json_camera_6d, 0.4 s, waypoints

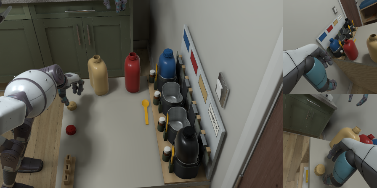R -317 12 1434, 0 71 71, 43 -64 64, 58, tips 22 19 153, 34 97 154, 9 97 154. L -140 -443 1605, 11 77 63, -79 -32 53, 52, tips 21 -22 153, 34 -94 155, 9 -95 154. Base. Camera 1102, 1 -71 -70
{"right": {"position": [-0.317, 0.012, 1.434], "rotation": [-0.902, -0.305, 0.306, 0.432, -0.636, 0.640], "gripper": 0.058, "thumb": [0.022, 0.019, 0.153], "index": [0.034, 0.097, 0.154], "middle": [0.009, 0.097, 0.154]}, "left": {"position": [-0.140, -0.443, 1.605], "rotation": [-0.607, 0.555, -0.569, -0.787, -0.322, 0.525], "gripper": 0.052, "thumb": [0.021, -0.022, 0.153], "index": [0.034, -0.094, 0.155], "middle": [0.009, -0.095, 0.154]}, "base": [0.000, 0.000, 0.000]}

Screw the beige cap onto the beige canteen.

{"right": {"position": [-0.325, 0.025, 1.459], "rotation": [-0.926, -0.266, 0.266, 0.377, -0.654, 0.657], "gripper": 0.058, "thumb": [0.022, 0.019, 0.153], "index": [0.034, 0.096, 0.154], "middle": [0.009, 0.097, 0.154]}, "left": {"position": [-0.140, -0.443, 1.605], "rotation": [-0.607, 0.554, -0.569, -0.787, -0.322, 0.526], "gripper": 0.053, "thumb": [0.021, -0.022, 0.153], "index": [0.034, -0.094, 0.155], "middle": [0.009, -0.095, 0.154]}, "base": [0.000, 0.000, 0.000]}
